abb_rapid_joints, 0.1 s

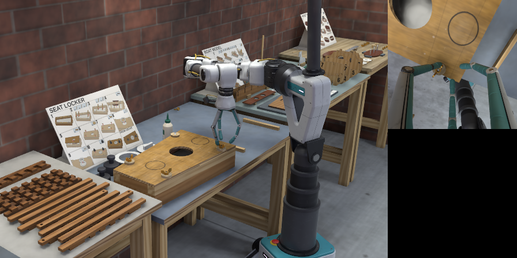R joints 91 51 -76 133 -85 100 60, 337 -135 127, 1 0 -100, -93 -38 -1, 51, tips 0 -37 201, 25 14 199, -25 15 199. Torso joints 280. Base. Camera 1268 1604 971, -38 -84 -37, -91 41 1
MoveAbsJ [91.5,51.4,-75.7,133.2,-85.2,99.9,59.6], vmax, fine, tool0;
g_MoveTo 50.6;
Set_thumb [0.0,-37.2,200.6];
Set_index [25.0,14.3,199.3];
Set_middle [-25.1,14.7,199.3];
Set_torso [280.3];
Set_base [0.0,0.0,0.0];

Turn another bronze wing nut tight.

MoveAbsJ [91.4,52.1,-75.6,134.9,-84.3,100.1,60.2], vmax, fine, tool0;
g_MoveTo 36.1;
Set_thumb [0.0,-13.2,195.6];
Set_index [25.0,14.0,199.2];
Set_middle [-25.3,15.0,199.5];
Set_base [-0.1,0.1,0.0];
